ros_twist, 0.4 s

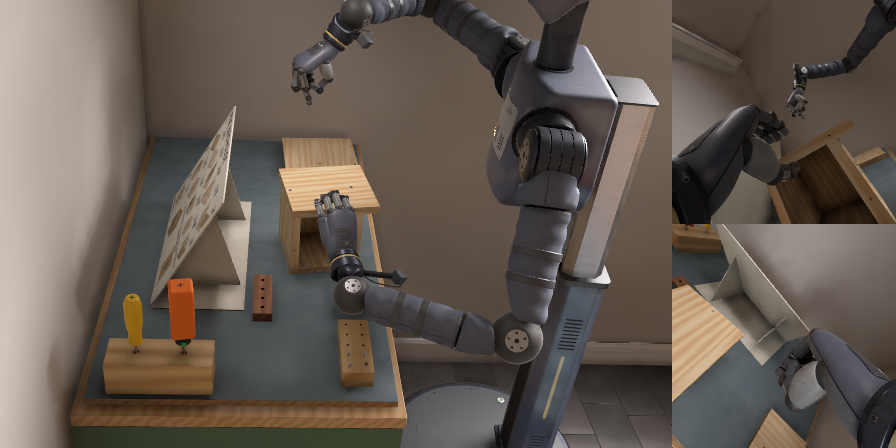R 537 -181 308, 0 0 -100, 91 42 0, 0, tips 21 44 80, 17 47 124, 6 44 74, -10 40 66, -22 38 60. L 451 114 189, 26 -91 -31, -8 30 -95, 44, tips 15 -17 124, 21 -77 125, 4 -77 125, -12 -78 122, -28 -79 109. Base. Camera 443 1512 1093, 0 -83 -55, -100 -5 8

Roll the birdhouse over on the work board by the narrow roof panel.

right_twist: {linear: {x: 0.000, y: 0.000, z: 0.000}, angular: {x: 0.00, y: 0.00, z: 0.00}}
right_gripper: {position: 0.000}
right_thumb: {thumb_x: 0.000, thumb_y: 0.000, thumb_z: 0.000}
right_index: {index_x: 0.000, index_y: 0.000, index_z: 0.000}
right_middle: {middle_x: 0.000, middle_y: 0.000, middle_z: 0.000}
right_ring: {ring_x: 0.000, ring_y: 0.000, ring_z: 0.000}
right_little: {little_x: 0.000, little_y: 0.000, little_z: 0.000}
left_twist: {linear: {x: 0.023, y: -0.077, z: -0.027}, angular: {x: 0.00, y: 0.00, z: 0.00}}
left_gripper: {position: 0.045}
left_thumb: {thumb_x: 0.000, thumb_y: 0.000, thumb_z: 0.000}
left_index: {index_x: 0.000, index_y: 0.000, index_z: 0.000}
left_middle: {middle_x: 0.000, middle_y: 0.000, middle_z: 0.000}
left_ring: {ring_x: 0.000, ring_y: 0.000, ring_z: 0.000}
left_little: {little_x: 0.000, little_y: 0.000, little_z: 0.000}
cmd_vel: {linear: {x: 0.000, y: 0.000}, angular: {z: 0.000}}
